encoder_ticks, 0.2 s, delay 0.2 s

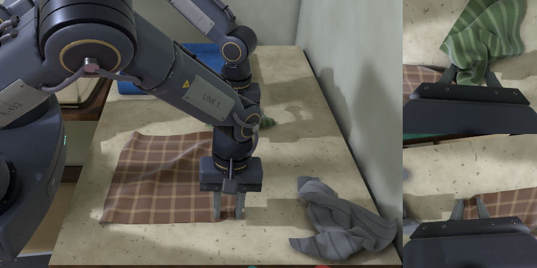R joints 3 52 10 91 -40 47 -49, 514 -156 13, -1 0 -100, -99 12 1, 30. L joints -3 61 10 74 -37 55 -64, 572 109 17, 0 0 -100, 99 -12 0, 65. Torso joints 489. Base. Camera 398 -712 611, 9 80 -59, 99 -11 0
2080,2640,2167,3082,1590,2584,1492,30,2014,2737,2167,2893,1632,2671,1316,65,489,0,0,2048

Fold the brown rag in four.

2084,2641,2167,3086,1588,2572,1492,20,2014,2737,2167,2893,1632,2671,1316,64,489,0,0,2048
